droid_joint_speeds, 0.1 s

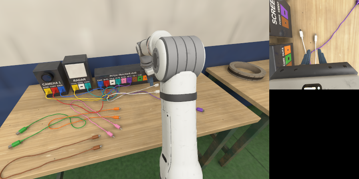R joints 4 24 88 -14 67 85, 619 -91 87, 2 -23 -97, -99 -11 0, 25. Torso joints 335. Base. Head -12 38. Camera 9 132 530, 77 -16 -61, -20 -98 0

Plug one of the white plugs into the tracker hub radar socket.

[0.28, 0.12, 0.04, 0.09, -0.14, -0.04, 0.78, 0.000, 0.000, 0.000, 0.00, 0.00, 0.00]
